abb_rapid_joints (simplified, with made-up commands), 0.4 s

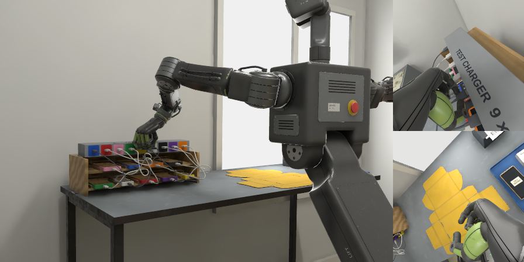R joints 115 79 -113 76 -52 77 -120, 471 -420 265, -3 91 -42, 55 -33 -77, 8, tips 17 30 107, 18 64 108, 6 44 74, -10 40 66, -21 39 59. L joints 105 33 -124 71 -102 90 -48, 588 360 153, 10 1 -99, 7 -100 0, 5, tips 20 -32 107, 19 -58 109, 6 -46 62, -10 -43 56, -22 -42 50. Torso joints 418. Base. Camera -830 940 303, 86 -50 -5, -50 -87 1
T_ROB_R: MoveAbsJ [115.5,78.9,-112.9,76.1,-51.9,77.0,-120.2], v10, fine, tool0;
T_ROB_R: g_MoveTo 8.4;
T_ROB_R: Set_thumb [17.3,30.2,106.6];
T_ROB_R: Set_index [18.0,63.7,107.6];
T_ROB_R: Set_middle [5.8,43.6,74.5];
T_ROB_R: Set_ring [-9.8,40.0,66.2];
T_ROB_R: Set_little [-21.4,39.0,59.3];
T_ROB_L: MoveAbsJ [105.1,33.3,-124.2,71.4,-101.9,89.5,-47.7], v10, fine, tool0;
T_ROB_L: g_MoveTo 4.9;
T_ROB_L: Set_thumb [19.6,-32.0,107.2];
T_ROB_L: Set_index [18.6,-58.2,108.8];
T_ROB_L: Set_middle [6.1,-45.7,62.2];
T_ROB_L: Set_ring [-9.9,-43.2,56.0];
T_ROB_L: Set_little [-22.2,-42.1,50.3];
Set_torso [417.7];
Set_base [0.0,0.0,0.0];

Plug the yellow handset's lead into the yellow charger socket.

T_ROB_R: MoveAbsJ [115.4,78.8,-112.9,75.9,-51.8,76.9,-120.3], v10, fine, tool0;
T_ROB_R: g_MoveTo 8.5;
T_ROB_R: Set_thumb [17.3,30.1,106.6];
T_ROB_R: Set_index [17.5,63.2,107.7];
T_ROB_R: Set_middle [5.7,43.8,74.8];
T_ROB_R: Set_ring [-9.9,40.0,66.3];
T_ROB_R: Set_little [-20.9,39.2,59.1];
T_ROB_L: MoveAbsJ [104.5,32.4,-124.1,69.7,-102.0,89.4,-48.2], v20, fine, tool0;
T_ROB_L: g_MoveTo 0.0;
T_ROB_L: Set_thumb [18.1,-40.1,103.2];
T_ROB_L: Set_index [20.1,-49.2,103.7];
T_ROB_L: Set_middle [6.2,-45.7,62.3];
T_ROB_L: Set_ring [-10.2,-43.6,55.4];
T_ROB_L: Set_little [-21.9,-42.1,50.3];
